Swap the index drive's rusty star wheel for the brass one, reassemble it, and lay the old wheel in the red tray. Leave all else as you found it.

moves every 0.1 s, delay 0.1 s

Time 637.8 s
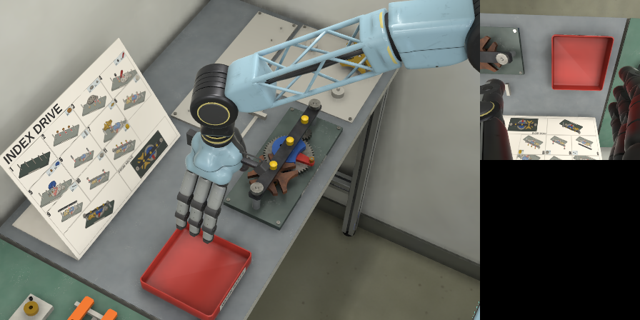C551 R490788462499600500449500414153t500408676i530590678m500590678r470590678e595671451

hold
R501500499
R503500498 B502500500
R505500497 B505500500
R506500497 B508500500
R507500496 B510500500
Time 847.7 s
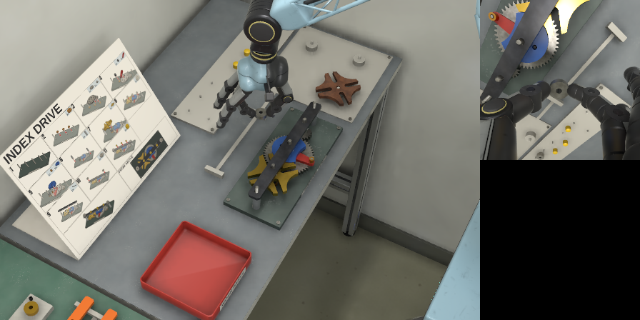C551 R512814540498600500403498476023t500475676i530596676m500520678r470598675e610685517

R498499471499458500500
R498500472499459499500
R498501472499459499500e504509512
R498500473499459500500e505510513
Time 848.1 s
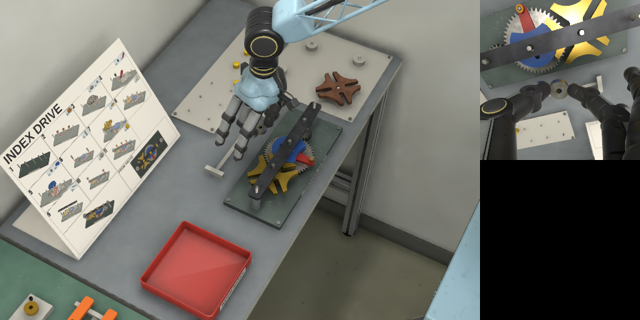C551 R511814529499600499431498428023t500475676i530596676m500520678r470598675e611686520

R499499473499459500500e503510513
R498500471499459500500e501511512
R498500471499459500500e499512512
R498500472499459500500e498514512
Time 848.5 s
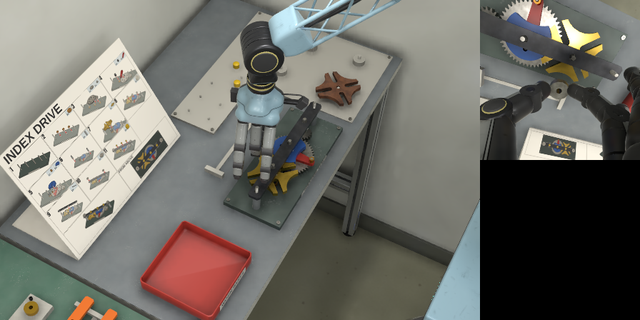C551 R511814517500600498487498401023t500475676i530596676m500520678r470598675e613690525

R498500473500459500500e496514513
R498501472500458500500e494515512
R498500472499461500500e492514510
R498502473499468499500e491513508
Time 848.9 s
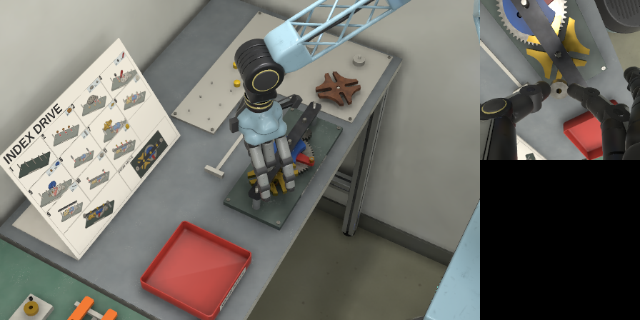C551 R510814505501600499549499413023t500475676i530596676m500520678r470598675e611696530

R498506477500477500500e490511506
R499509484500489500500
R500509491
hold
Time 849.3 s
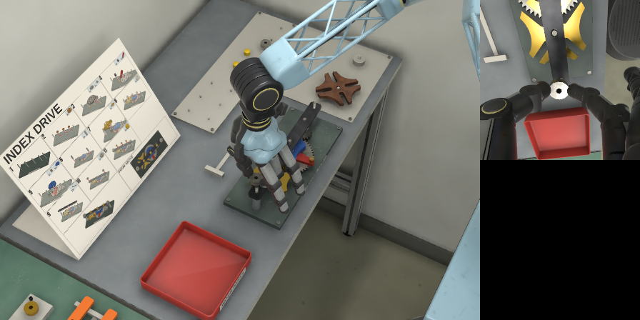C551 R509817494502600499577498436023t500475676i530596676m500520678r470598675e607701533

hold
hold
R500501500
R501502499
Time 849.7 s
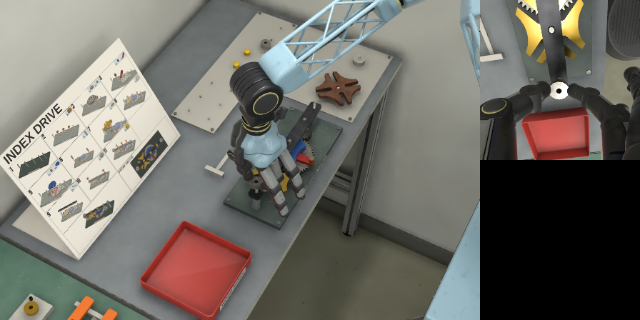C551 R509817494502600499576498435023t500475676i530596676m500520678r470598675e606701533

R501503499
R500504500
R500505500
R500505500
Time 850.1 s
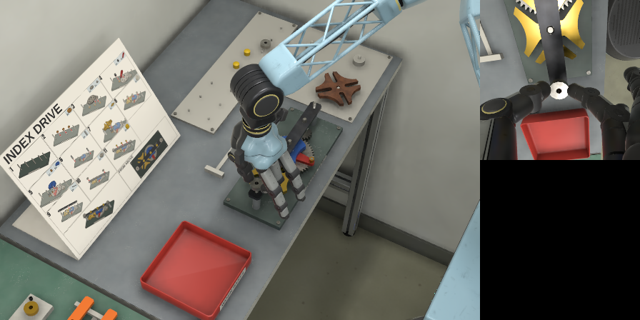C551 R509819494502600499576498435023t500475676i530596676m500520678r470598675e606702533

R500505500
R500505500
R500504500
R500502500
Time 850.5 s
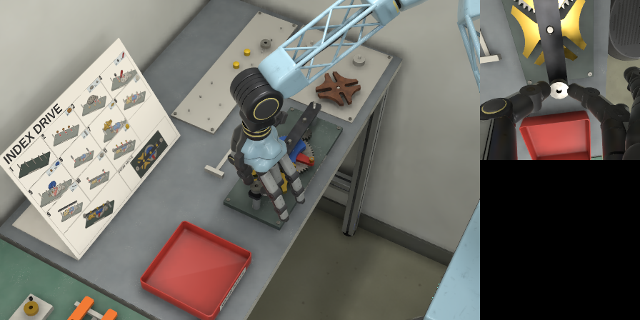C551 R509821494502600499576498435023t500475676i530596676m500520678r470598675e605702533

R500499500
hold
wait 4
R499500499500520500500
R499501499500539500500
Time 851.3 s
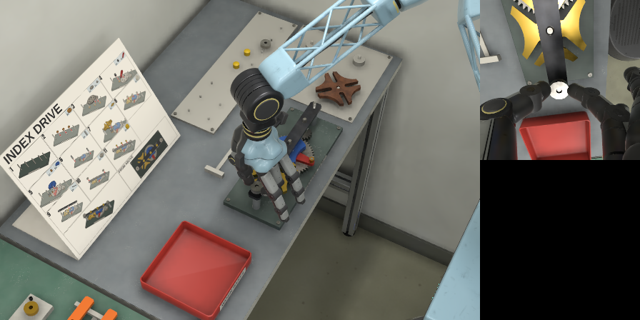C551 R509821494502600498568498427023t500475675i530596676m500521678r470598675e605701532

R499501499501545500500e496479480
R499501499500546500500
R499501500500547501500
R499501500501547501500
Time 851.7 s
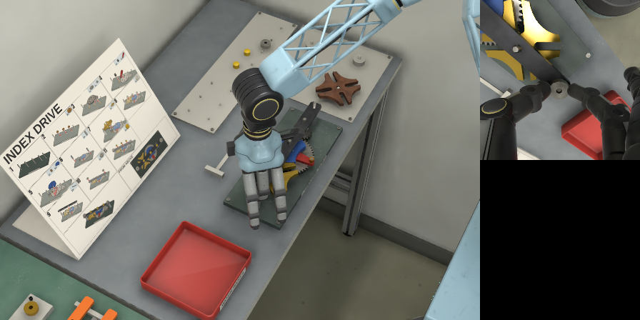C551 R509822494501600498513498401022t500475675i530596676m500521678r470598675e604694525

R498501500501547500500e494482476
R498501500500547500500
R499501500500548500500
R499501500500548500500
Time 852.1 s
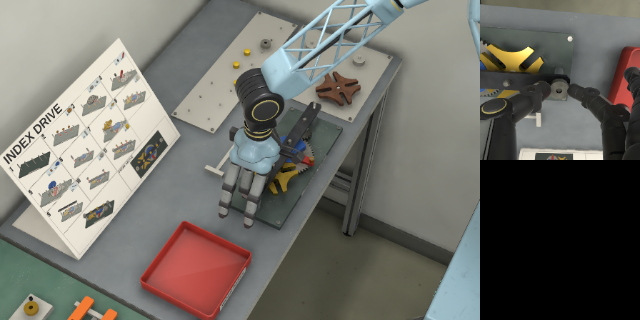C551 R509822494499600498444498417022t500475675i530596676m500520678r470598675e601685514

R499501501501548500500
R499500501501548500500e492487475
R499501501501548501500
R500501501500547501500
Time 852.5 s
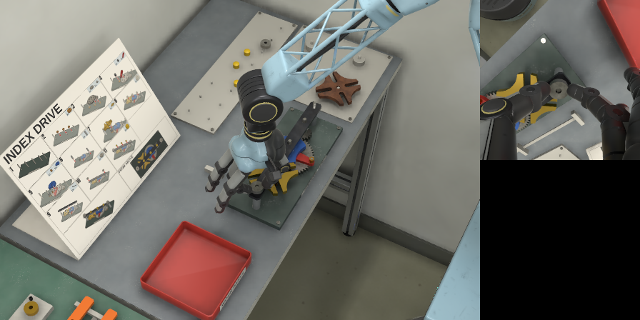C551 R509822494498600500403498476023t500474675i530596676m500520677r470598675e598678502

R500500501500547500500
R500501501500548500500
R500501501501548500500e492494480
R500500501501548500500
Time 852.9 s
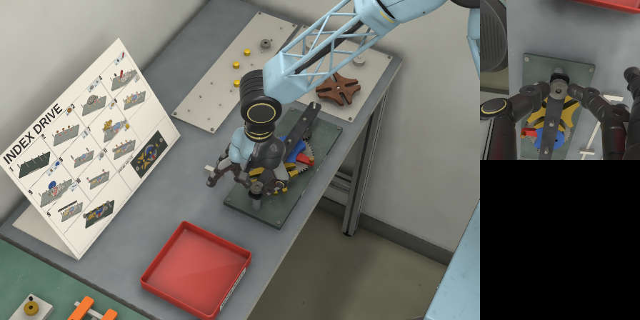C551 R509822494498600501416498555023t500474675i530596676m500520677r470598675e594673489

R500500501501547500500
R500500500501547500500
R500500500500548500500
R501500500500548500500
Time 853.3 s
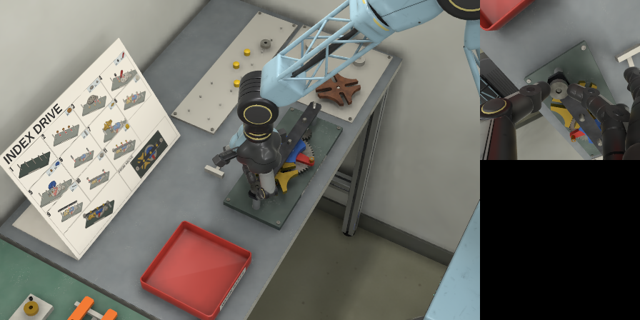C551 R509822494500600502474498597023t500474675i530596676m500520678r470598675e590671480

R501500500501547500500e493498485
R501500500501547500500
R501500500501548500500
R500500499501547500500
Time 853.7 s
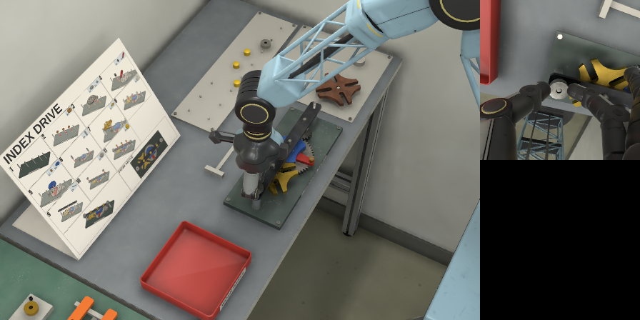C551 R509822495501600502537498593023t500474675i530596676m500520678r470598675e588670475

R500500499501547500500
R500500499500547500500
R500500499500547500500e494500489
R500500499501548500500
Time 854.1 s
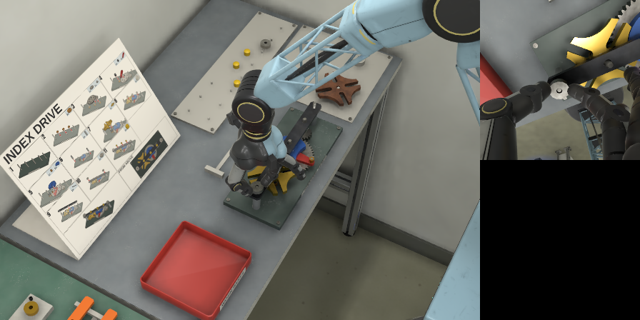C551 R509822494502600500593498536023t500475675i530596676m500521678r470598675e584670467

R500500499501548500500
R500500499500535500500
R500500499500515500500
hold
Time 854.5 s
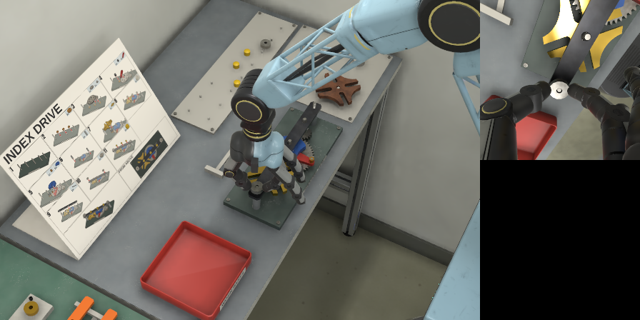C551 R509822494502600500599498487023t500475675i530596676m500521678r470598675e582670463

hold
R499499499500497500500t500506498i500499500m500490497r500499500
R498498499500494500500t500502499m500497499r500499500
R498498499500488500500t500499500i500501500m500500499r500501500
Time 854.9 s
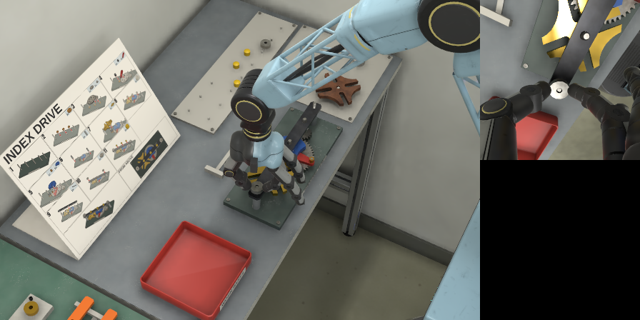C551 R509822494502600500599498490024t500475675i530595676m500522678r470597676e582670462

R499498500500480500500i500501500m500500499r500501500
R500498500499467500500t500498500m500499499e506500512
R500498501499457500500t500498500m500499500
R500499501500453500500t500496500m500502500
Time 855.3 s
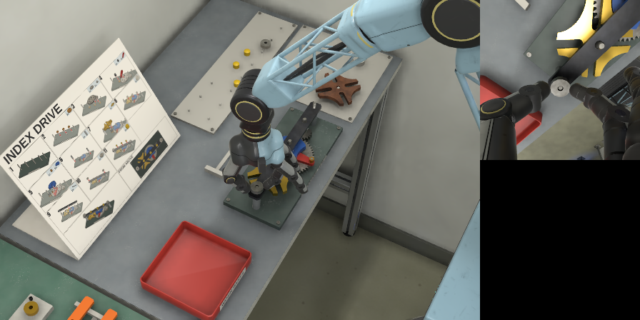C551 R509821494502600500596498527027t500474675i530596676m500524678r470598675e584669465

R499500499500453500500t500496500m500503500
R500500499500454500500t500498500e507500516
R501500501499454500500
R501500501499454500500i500503498r500503498
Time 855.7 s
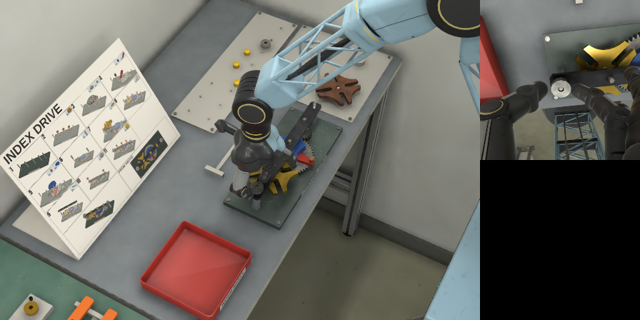C551 R509821494501600502555497583033t500470675i530596676m500527678r470598675e586669471

R500500500499454500500i500516491m500501500r500514492
R500500500499454500500t500499500i500519489r500520487
R501500500499454500500i500519488m500501500r500518487
R501500500500454500500i500514490m500501500r500513490e509503518
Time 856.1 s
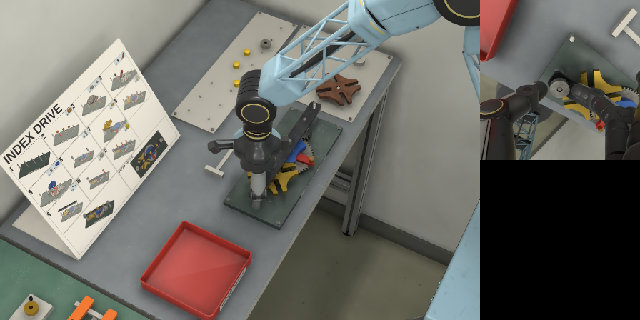C551 R509821494500600502487498599034t500470675i530612667m500528678r470613666e589670477

R500500500500454500500i500509492r500508493
R500500501499455500500i500505495r500505496
R500500500499455500500i500504496
R501500500499454500500i500503497
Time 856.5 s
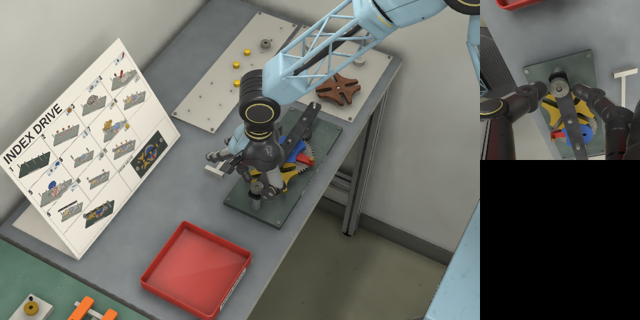C551 R509821494499600502426498567036t500470675i530619662m500528678r470624657e593671485

R501500500499454500500i500503497e508507523
R500501501499454500500i500503497
R500501501500454500500i500503497
R500500500500454500500i500503497e508511525
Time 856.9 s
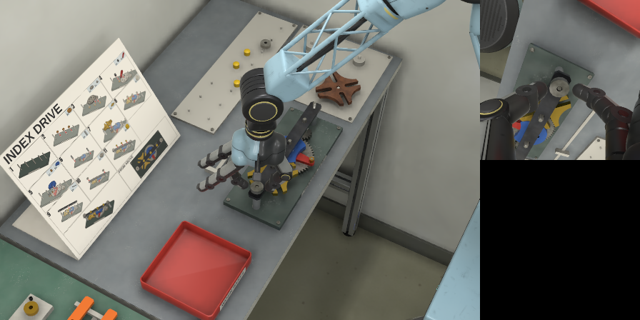C551 R509821494498600500400498502036t500470675i530618663m500528678r470625657e596674494

R500500500499454500500i500503497
R500500501499453500500i500504497
R500500500500452500500i500505496
R500501499500452500500e506517528
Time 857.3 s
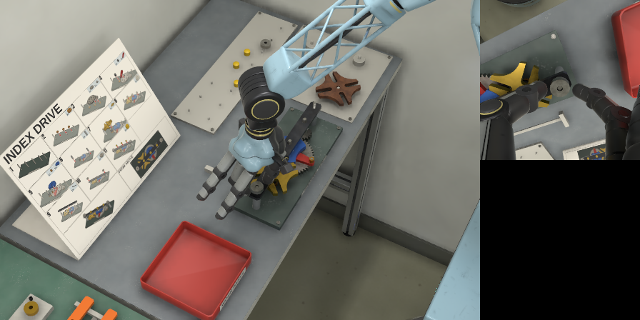C551 R509821494498600499423498436036t500469675i530617663m500528678r470624657e600679505

R500501500500453499500i500505496
R500501501499454499500i500505496
R500500499499454500500e505521527
R500500500500454500500
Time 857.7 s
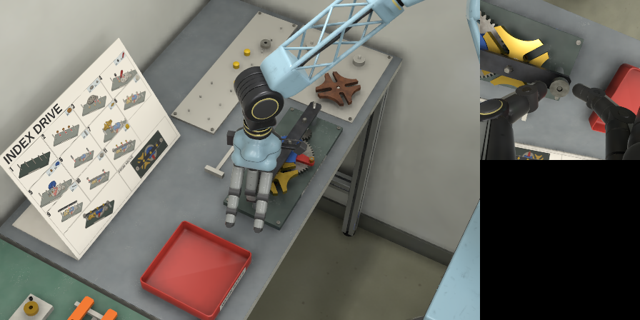C551 R509821494500600498485498401036t500469675i530623659m500528678r470624657e602687517

R500500501500454500500e504522524
R499501499500454500500
R500502500499455500500
R499502500499459500500e500522520
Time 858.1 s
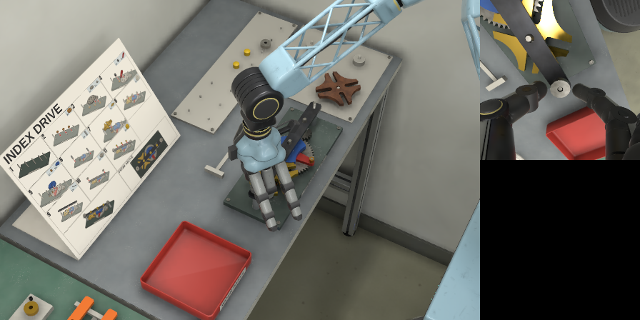C551 R509821494501600498553498415036t500469675i530625657m500528678r470624657e605696527

R499502500500476500500
R500501500
hold
R500500500500500500500
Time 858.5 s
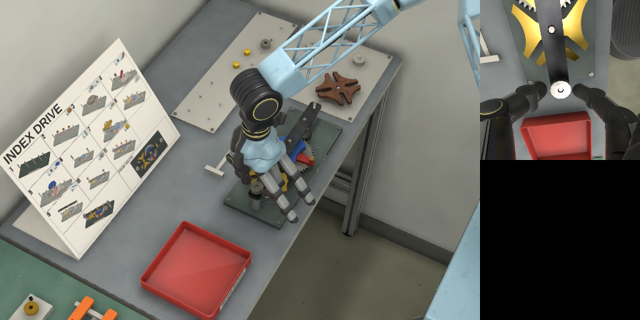C551 R509822494501600499576498435036t500469675i530625657m500528678r470624657e605702533

hold
hold
Rt500501501m500497500
R500502500t500504501m500495500
Rt500504500m500495500
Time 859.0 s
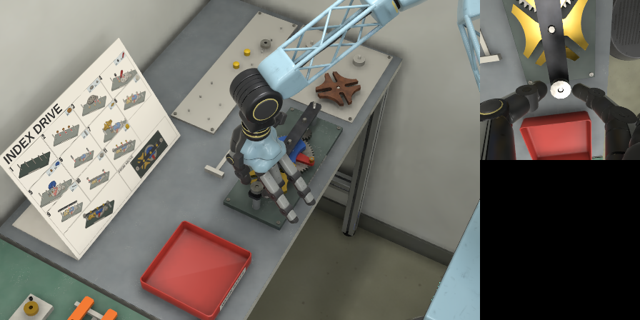C551 R509822494501600498576498435034t500470676i530625657m500527678r470624657e605702533

Rt500506500m500495500
Rt500506500m500499500
R500500500500503500500t500505500
R500500500500520500500t500502499m500495498e499492492
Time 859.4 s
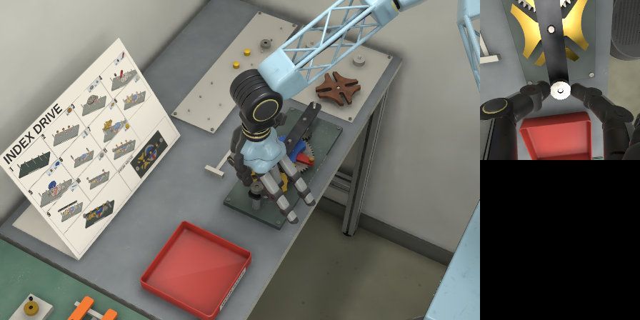C551 R509822494501600498576498435026t500475676i530625657m500525679r470624657e605702533

R501500500501537500500t500504498i500496503m500489497r500498502
R501500500501545500500t500507497i500493506m500484495r500494505e497479480
R500499499500546500500t500509497i500493506m500484495r500491508
R500499500500546500500t500510497i500492506r500492507
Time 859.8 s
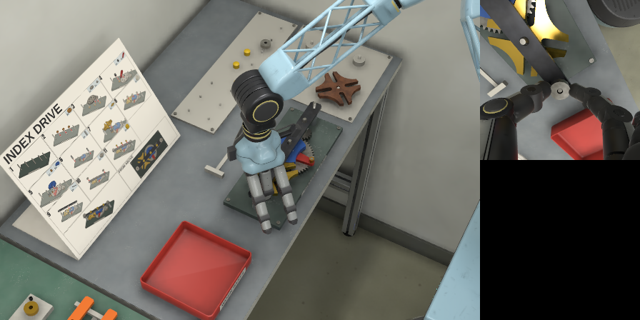C551 R509822494501600498530498405023t500476676i530620661m500522678r470621661e604696527

R500499500500546500500i500492506r500492506
R500499500500547500500i500492506m500485495r500492506e496481476
R500499500501548500500i500492505
R500499500501548500500i500492505
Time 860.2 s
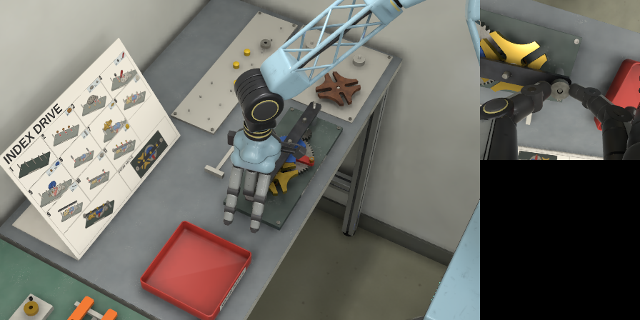C551 R509823494499600498460498408023t500476676i530611668m500522678r470609670e602687516

R500499500501547500500i500492505r500499500e495484475
R500499500500547501500i500492505
R500499500500547501500
R500499500501548500500i500497501r500495503
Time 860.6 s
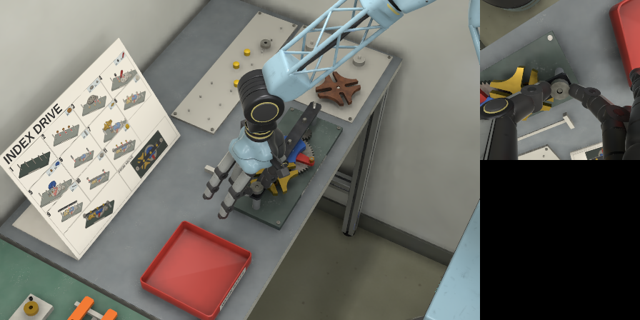C551 R509823494498600499406498467023t500476676i530600674m500521678r470607670e598678501

R500499500501548500500r500493504
R500499500500547500500i500499500e493491478
R500499500500547500500i500497501
R500499500501548500500i500496502r500497501
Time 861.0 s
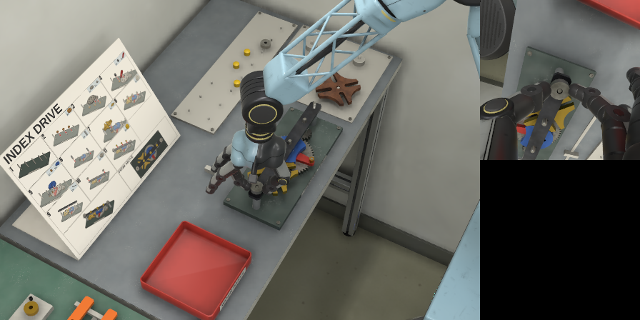C551 R509823494498600500405498530023t500476676i530599675m500521678r470601674e595674493

R499499499501547500500e493494480
R499499500500546500500m500486495r500497501
R500499500500545500500i500499500r500496501
R499499499501545500500
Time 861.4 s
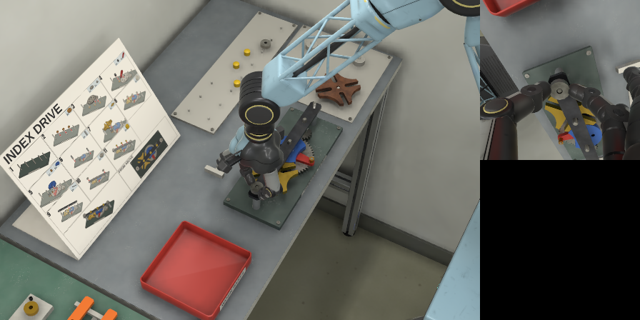C551 R509823494499600501448499585023t500475676i530595676m500521678r470597675e591672485

R499499499501546500500
R500499500501547500500
R500499500501547500500e494498486
R499499500501547500500
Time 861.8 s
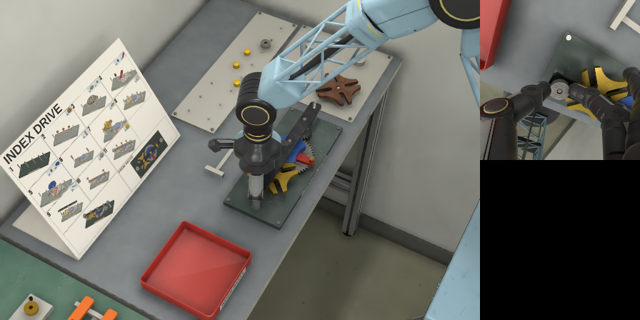C551 R509823494500600502516498599023t500476676i530595676m500522678r470595676e588671476

R499499500500547500500
R499499500500548500500
R499499500501548500500
R500499500501547500500
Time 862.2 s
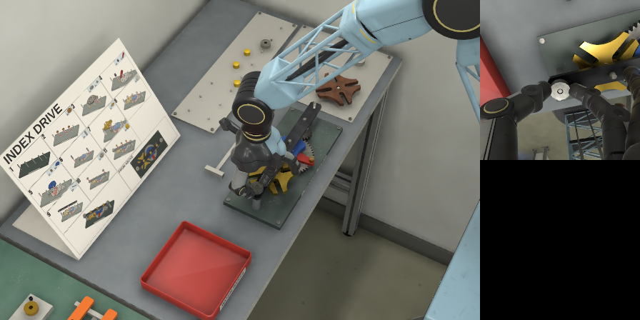C551 R509823494502600501578498562023t500476676i530595676m500522678r470595676e585670470

R500499500501547500500e495500488
R500499500500548500500
R500499500500538500500
R499498500500519500500
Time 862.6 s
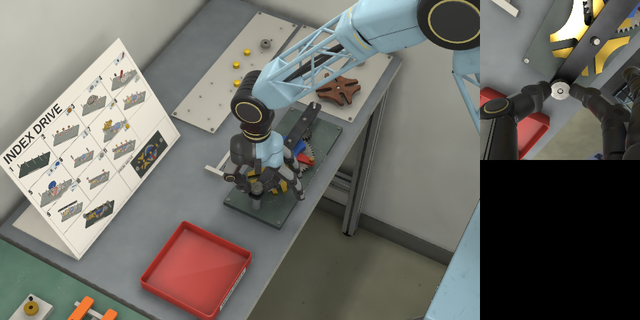C551 R509823494502600500600498491023t500476676i530595676m500522678r470595676e582670463

hold
R500499500
hold
R500498500500498500500t500505498m500491497
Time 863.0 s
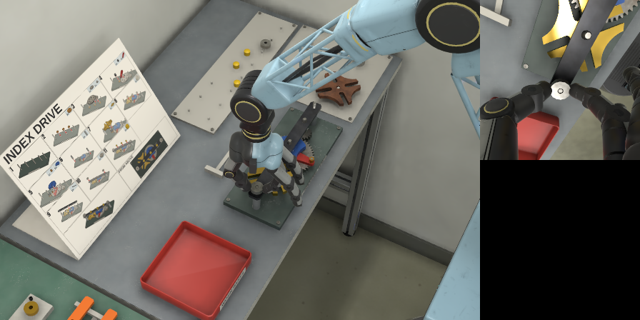C551 R509823494502600499599498486023t500477676i530595676m500522678r470595676e582670463

R500497500500497500500t500501500m500499500
R500497500500493500500t500499500m500501500
R500496500500486500500
R500497500500476500500t500499500m500500499
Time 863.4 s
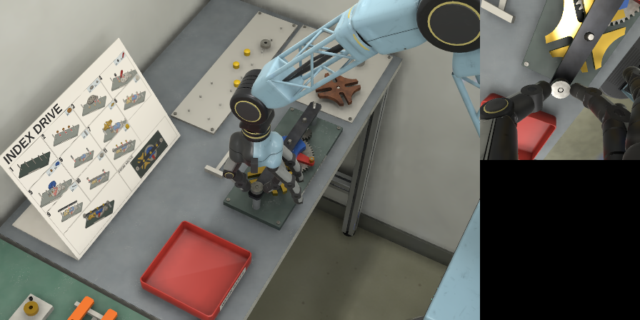C551 R509822494502600500600498495026t500475676i530595676m500524679r470595676e582670463

R500498500500463500500t500499500m500501500
R500499500500455500500t500495500i500502499m500504500r500502499
R500499500500453500500t500493499i500515492m500505499r500514493e507500515
R501500500500454500500t500495499i500517491m500503499r500517491
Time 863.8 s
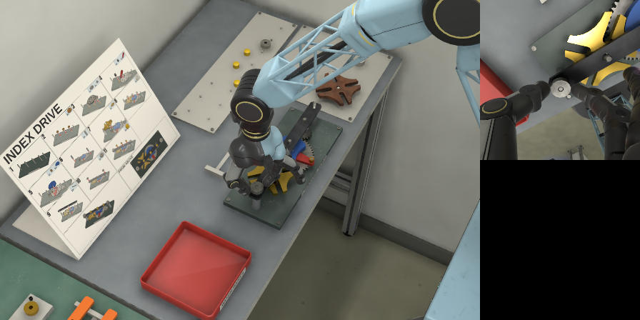C551 R509821494502600501586498550031t500473676i530596676m500527679r470596675e584670466

R501500500499454500500i500516490r500520488
R500500499499454500500i500515489r500514490
R500500500500454500500i500513490r500512491
R501500500500454500500i500509494r500508494e508502517
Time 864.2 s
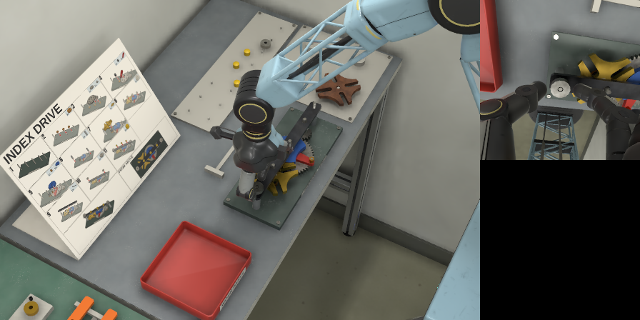C551 R509821494501600502533498594037t500469675i530617663m500529678r470618663e587670472

R501500500499454500500i500505496r500505496
R501500501499454500500
R500500500499455500500i500501499
R500500499499455500500r500504497
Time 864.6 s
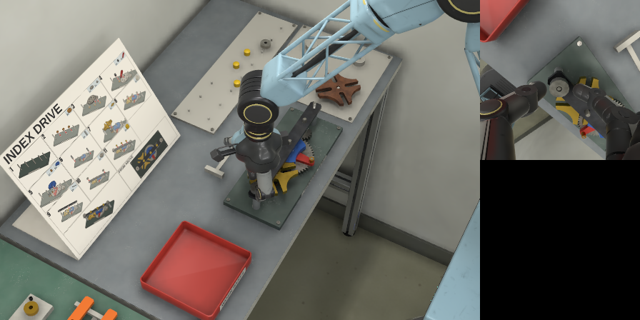C551 R509821494499600502463498593037t500469675i530624658m500529678r470622660e591670479

R500500500500454500500e508504520
R501500501500454500500r500503497
R500500501499454500500
R500500500499454500500
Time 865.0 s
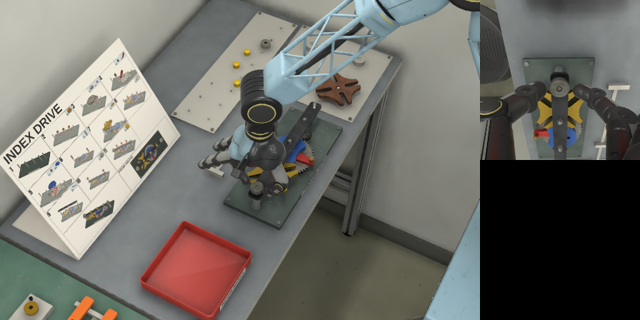C551 R509821494498600501412498547037t500469675i530624657m500529678r470625657e594672487

R500500500499455500500
R500500500500455500500e508510525
R500501501500454500500
R500501501500453499500
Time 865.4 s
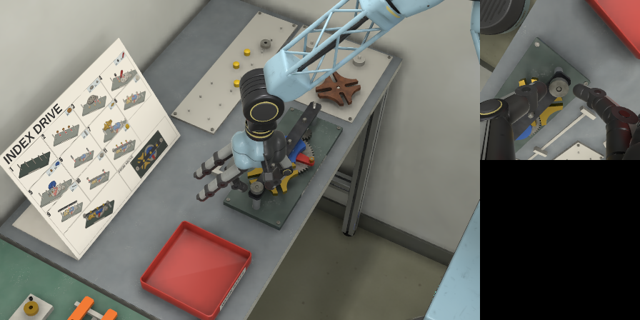C551 R509821494498600500405498470037t500469675i530624657m500529678r470625657e598677500

R500500500499452499500
R500500500499452500500
R501501501499453500500e508517529
R500501500500453500500
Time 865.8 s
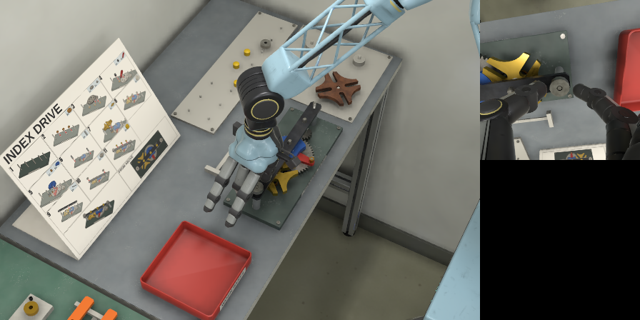C551 R509821494499600498442498418037t500469675i530624657m500529678r470625657e600681508

R499500500500452500500
R500500499500452499500e505522528
R500500500500453499500
R500501501499454500500
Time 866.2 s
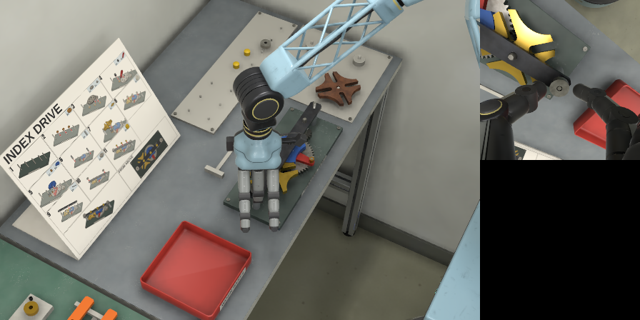C551 R509821494501600498521498402037t500469675i530624657m500529678r470625657e604692523

R500501499499455500500
R500502500500455500500e501524522
R499502500500467500500
R499502500500485500500
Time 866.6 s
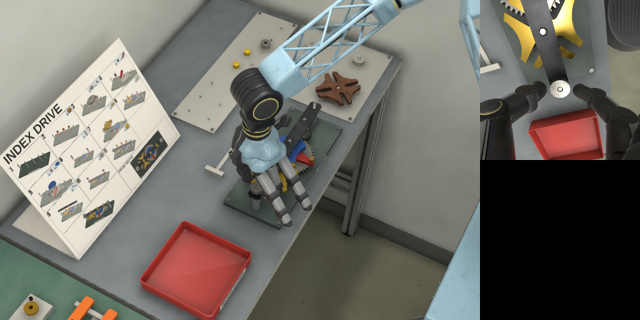C551 R509821494501600499572498430037t500469675i530624657m500529678r470625657e605700531

R500500499
hold
Rt500499500
R500501500t500503500m500497500
R500502500t500504500m500495500
